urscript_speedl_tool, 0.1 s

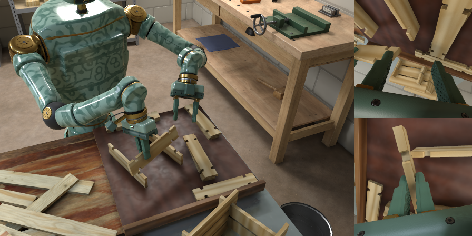R -100 724 748, 15 96 -25, -73 28 62, 9. L 29 709 913, -9 72 -69, 97 22 11, 57. Base. Camera 856, 0 61 79, 100 0 0

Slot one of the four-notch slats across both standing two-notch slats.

speedl(in_tool([-0.053, 0.027, 0.046, -0.75, 0.14, 0.28]), a=5) # right
rq_move(255) # right
speedl(in_tool([0.119, 0.078, 0.059, -0.79, -0.16, -0.03]), a=5) # left
rq_move(123) # left
set_base([0.000, 0.000, 0.00])
